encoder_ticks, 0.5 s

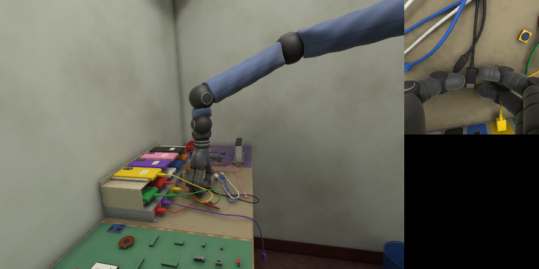R joints 86 23 -111 79 -63 1 55, 863 -108 806, 3 5 -100, -3 100 4, 18, tips 0 -21 159, 15 19 160, -15 19 160. Torso joints 784. Base. Camera 495 499 1200, 49 -84 -23, -87 -49 -5
3024,2313,779,2943,1326,2054,2668,18,0,-21,159,15,19,160,-15,19,160,784,0,0,2048

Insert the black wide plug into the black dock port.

3019,2335,784,2948,1349,2091,2652,27,0,-26,159,15,24,160,-15,24,160,787,0,0,2049
